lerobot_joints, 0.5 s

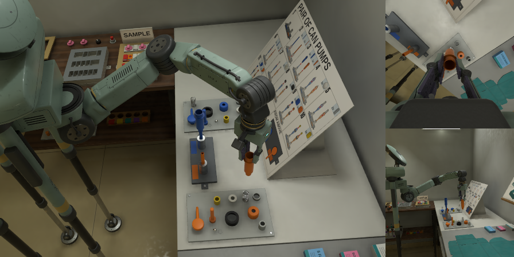R joints -16 113 84 78 -111 -100 -106, 732 -247 230, 1 0 -100, 65 -76 1, 26. Torso joints 618. Base. Camera 505 -793 1053, 8 64 -77, 98 -20 -7
{"j1.pos": -16.5, "j2.pos": 112.9, "j3.pos": 83.8, "j4.pos": 78.5, "j5.pos": -111.2, "j6.pos": -99.8, "j7.pos": -105.6, "grip.pos": 21, "t1.pos": 617.8, "forward.pos": 0.0, "left.pos": 0.0, "turn_left.pos": 0.0}

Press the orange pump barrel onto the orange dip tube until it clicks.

{"j1.pos": -31.0, "j2.pos": 114.9, "j3.pos": 76.1, "j4.pos": 96.1, "j5.pos": -116.6, "j6.pos": -99.8, "j7.pos": -111.0, "grip.pos": 8, "t1.pos": 617.4, "forward.pos": 0.0, "left.pos": 0.0, "turn_left.pos": 0.0}
